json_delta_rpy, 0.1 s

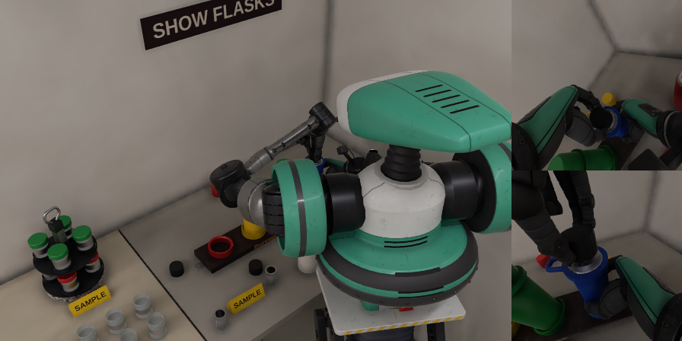R 545 34 94, 0 72 -69, 100 0 0, 52, tips 15 13 124, 24 79 125, 7 81 126, -10 43 56, -22 41 51. L 546 36 212, 0 0 -100, -100 -9 0, 34, tips 15 -19 124, 24 -69 125, 6 -67 125, -10 -40 64, -21 -39 58. Base. Camera -723 358 1116, 80 -8 -60, -13 -99 -3

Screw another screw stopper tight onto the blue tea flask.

{"right": {"grip": 0.39}, "left": {"position": {"x": -0.2, "y": 0.3, "z": 0.6}, "rotation": {"roll": 0.2, "pitch": -0.3, "yaw": -11.7}, "grip": 0.19, "thumb": {"thumb_x": -0.7, "thumb_y": -1.9, "thumb_z": -1.1}, "index": {"index_x": 0.2, "index_y": 1.1, "index_z": -1.1}, "middle": {"middle_x": -0.1, "middle_y": 1.3, "middle_z": -0.4}, "ring": {"ring_x": 0.0, "ring_y": -0.1, "ring_z": -2.1}, "little": {"little_x": 0.5, "little_y": -0.6, "little_z": -1.7}}}
